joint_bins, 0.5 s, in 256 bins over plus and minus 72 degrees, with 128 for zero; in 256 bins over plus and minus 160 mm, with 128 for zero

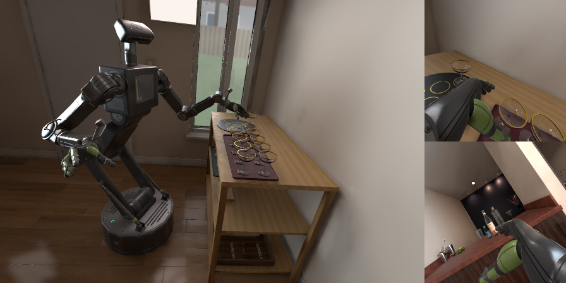R joints -41 25 38 129 131 41 -29, 314 -573 1031, 95 -30 -12, -23 -89 40, 96, tips 15 -12 123, 21 106 124, 4 106 125, -13 107 122, -28 104 102. L joints 25 24 6 100 9 -68 78, 616 384 979, 69 -35 -63, -46 -89 0, 96, tips 15 12 123, 21 -106 124, 4 -106 125, -13 -107 122, -28 -104 102. Torso joints 427. Base. Camera 792 -973 1386, -25 88 -42, 95 31 9

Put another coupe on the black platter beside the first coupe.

128 128 128 128 128 128 128 255 128 128 128 128 128 128 128 128 128 128 128 128 128 128 128 135 120 121 108 118 142 130 255 128 128 128 128 128 128 128 128 128 128 128 128 128 128 128 128 128 128 128
